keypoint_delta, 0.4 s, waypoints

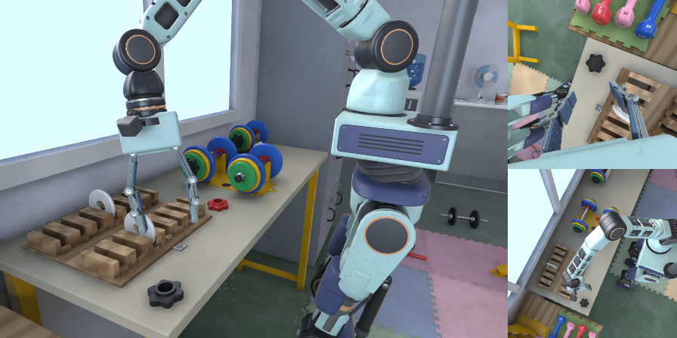R -140 267 513, 19 97 -14, -96 15 -24, 78. Base. Camera 377, 2 31 95, 100 -5 0

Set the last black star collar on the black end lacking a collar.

R510541467490501461498473430 B500500500
